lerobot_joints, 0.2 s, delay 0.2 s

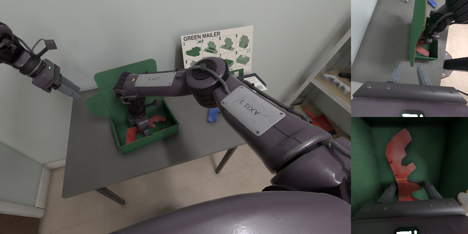R joints 85 -5 -118 49 -66 14 44, 562 6 15, -1 0 -100, -97 -24 1, 74. L joints 114 29 -131 60 -54 55 -127, 636 203 243, -2 -46 -89, -98 -16 10, 40. Torso joints 745. Base. Head -17 53. Camera 129 -20 648, 57 -18 -80, -30 -96 0
{"right_j1.pos": 84.8, "right_j2.pos": -5.1, "right_j3.pos": -117.6, "right_j4.pos": 48.6, "right_j5.pos": -65.8, "right_j6.pos": 13.5, "right_j7.pos": 44.2, "right_grip.pos": 68, "left_j1.pos": 113.9, "left_j2.pos": 28.7, "left_j3.pos": -131.3, "left_j4.pos": 60.1, "left_j5.pos": -53.9, "left_j6.pos": 55.5, "left_j7.pos": -126.7, "left_grip.pos": 36, "t1.pos": 745.3, "forward.pos": 0.0, "left.pos": 0.0, "turn_left.pos": 0.0, "pan.pos": -17.2, "tilt.pos": 52.7}

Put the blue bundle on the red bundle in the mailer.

{"right_j1.pos": 94.5, "right_j2.pos": 0.1, "right_j3.pos": -114.9, "right_j4.pos": 59.9, "right_j5.pos": -70.5, "right_j6.pos": 16.3, "right_j7.pos": 47.9, "right_grip.pos": 79, "left_j1.pos": 114.3, "left_j2.pos": 28.7, "left_j3.pos": -131.4, "left_j4.pos": 60.1, "left_j5.pos": -54.2, "left_j6.pos": 55.7, "left_j7.pos": -126.7, "left_grip.pos": 36, "t1.pos": 741.8, "forward.pos": -0.1, "left.pos": 0.1, "turn_left.pos": 0.0, "pan.pos": -17.2, "tilt.pos": 52.7}
